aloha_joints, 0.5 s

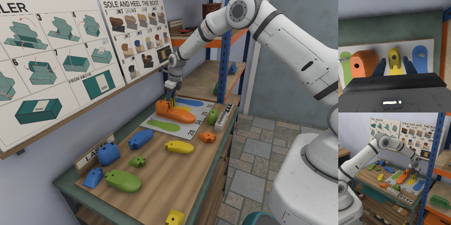R joints 7 50 77 8 40 -27, 757 -63 67, 24 6 -97, 25 -97 0, 49. Torso joints 482. Base. Camera 145 565 501, 61 -61 -51, -73 -68 -7
[0.119, 0.877, 1.348, 0.139, 0.690, -0.466, 0.45, 0.482, 0.000, 0.000, 0.000]

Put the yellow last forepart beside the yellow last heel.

[0.028, 0.674, 1.546, 0.096, 0.753, -0.442, 0.59, 0.482, 0.000, 0.000, 0.000]
